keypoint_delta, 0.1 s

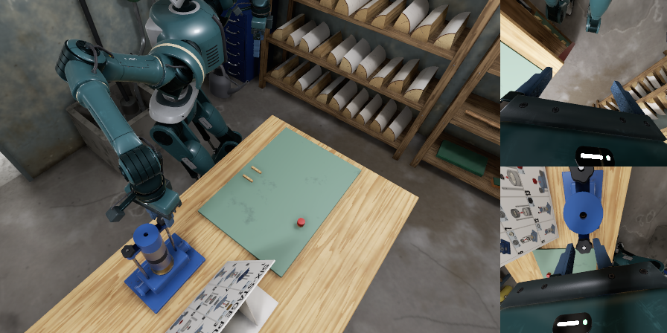R -197 676 356, 0 100 0, -89 0 46, 35. L 49 664 1099, 0 100 0, 16 0 99, 110. Base. Camera 937, 2 79 61, 100 -2 0

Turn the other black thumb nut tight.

R500500500506500518494500482 L500500500 B500500500
